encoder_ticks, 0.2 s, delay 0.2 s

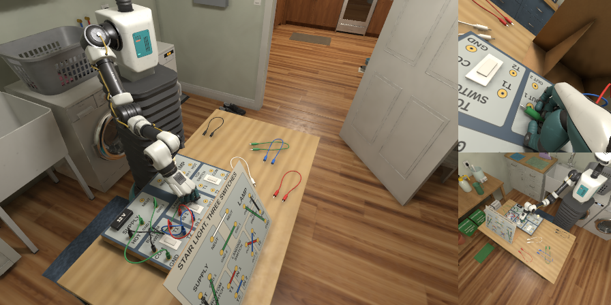R joints 36 10 65 16 -65 -12, 628 -299 35, 0 1 -100, 99 12 0, 9, tips 18 30 106, 18 64 107, 6 43 74, -10 41 66, -21 39 59. Torso joints 446. Base. Camera 1116 -679 830, -45 58 -67, 77 63 3
2456,2159,2786,2225,1313,1912,9,18,30,106,18,64,107,6,43,74,-10,41,66,-21,39,59,446,0,0,2048

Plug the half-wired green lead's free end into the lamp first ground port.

2455,2159,2785,2225,1313,1912,1,18,35,107,19,58,108,6,44,74,-10,41,65,-21,39,59,445,0,0,2048
